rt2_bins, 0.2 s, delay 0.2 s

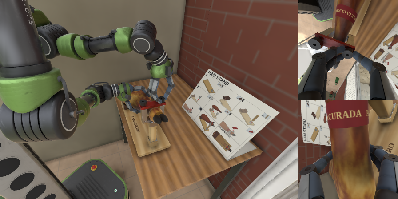R 408 -204 192, 57 -53 -63, -70 9 -71, 78, tips 0 -43 145, 12 50 147, -12 55 146. L 366 -337 307, -12 -13 -98, 95 -32 -7, 17, tips 0 18 144, 12 -15 146, -12 -17 146. Base. Camera -18 -585 646, 62 50 -61, 63 -78 0

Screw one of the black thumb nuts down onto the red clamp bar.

0 128 128 128 128 128 128 126 128 128 128 128 128 128 128 128 128 128 127 128 127 126 123 250 128 131 130 128 126 129 128 126 129 128 128 128
